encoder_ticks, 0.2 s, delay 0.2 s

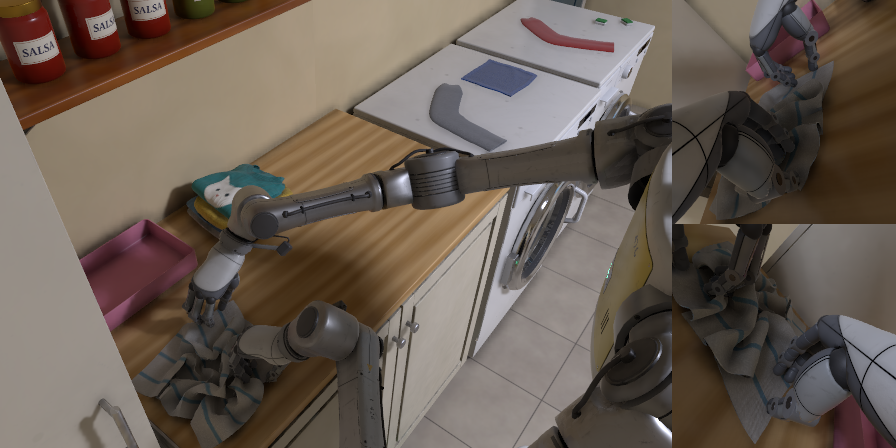R joints 68 8 -51 47 77 -51 -50, 790 94 25, 22 5 -98, 13 99 8, 28, tips 15 27 135, 25 71 136, 6 71 136, -11 72 131. L joints 33 37 -52 111 7 -81 66, 641 169 18, 13 6 -99, -99 -4 -13, 23, tips 15 -31 134, 25 -70 135, 6 -71 135, -11 -66 131. Torso joints 768. Base. Camera 265 660 915, 31 -68 -67, -91 -41 0
2816,2141,1471,2579,2929,1467,1483,28,15,27,135,25,71,136,6,71,136,-11,72,131,2421,2473,1452,3316,2127,1123,2803,23,15,-31,134,25,-70,135,6,-71,135,-11,-66,131,768,0,0,2048

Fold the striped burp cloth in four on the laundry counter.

2809,2151,1468,2602,2909,1469,1533,28,15,29,134,25,73,136,6,72,136,-11,73,131,2420,2473,1451,3315,2125,1125,2804,24,16,-30,134,25,-70,135,6,-71,135,-11,-66,131,768,0,0,2048
